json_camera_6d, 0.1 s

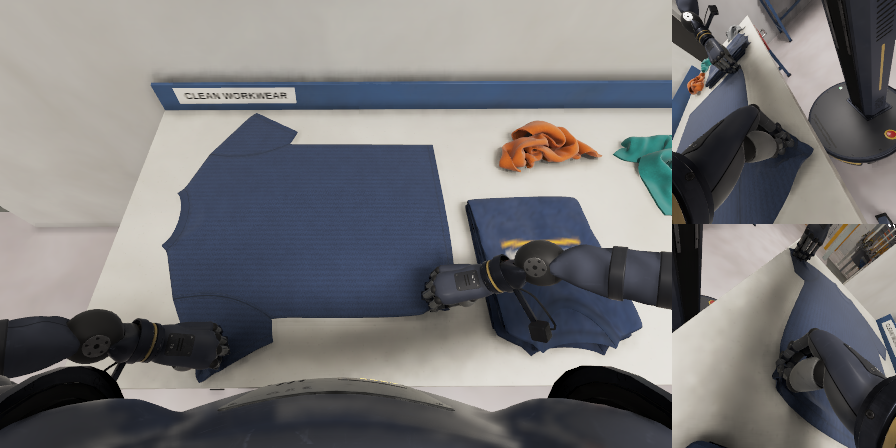R 223 173 656, 0 50 87, -100 0 -1, 0, tips 15 49 120, 21 58 125, 4 56 124, -12 52 122, -28 54 109. L -239 266 601, 1 49 87, -100 1 1, 0, tips 13 -55 122, 22 -50 126, 2 -47 125, -12 -47 122, -28 -49 109. Base. Head 0 60. Camera 1470, 0 -50 -87
{"right": {"position": [0.223, 0.173, 0.656], "rotation": [0.005, 0.867, -0.498, -1.000, 0.002, -0.005], "gripper": 0.000, "thumb": [0.015, 0.049, 0.120], "index": [0.021, 0.058, 0.125], "middle": [0.004, 0.056, 0.124], "ring": [-0.012, 0.052, 0.122], "little": [-0.028, 0.054, 0.109]}, "left": {"position": [-0.239, 0.266, 0.601], "rotation": [0.005, 0.872, -0.490, -1.000, 0.010, 0.008], "gripper": 0.000, "thumb": [0.013, -0.055, 0.122], "index": [0.022, -0.050, 0.126], "middle": [0.002, -0.047, 0.125], "ring": [-0.012, -0.047, 0.122], "little": [-0.028, -0.049, 0.109]}, "base": [0.000, 0.000, 0.000], "head": [-0.001, 1.051]}

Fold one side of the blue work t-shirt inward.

{"right": {"position": [0.223, 0.173, 0.657], "rotation": [0.004, 0.868, -0.497, -1.000, 0.003, -0.003], "gripper": 0.000, "thumb": [0.021, 0.075, 0.103], "index": [0.020, 0.037, 0.115], "middle": [0.005, 0.047, 0.120], "ring": [-0.012, 0.053, 0.122], "little": [-0.027, 0.054, 0.109]}, "left": {"position": [-0.243, 0.260, 0.594], "rotation": [0.005, 0.872, -0.490, -1.000, 0.009, 0.005], "gripper": 0.000, "thumb": [0.018, -0.067, 0.114], "index": [0.020, -0.039, 0.121], "middle": [0.004, -0.045, 0.122], "ring": [-0.013, -0.051, 0.122], "little": [-0.028, -0.053, 0.109]}, "base": [0.000, 0.000, 0.000], "head": [-0.001, 1.051]}
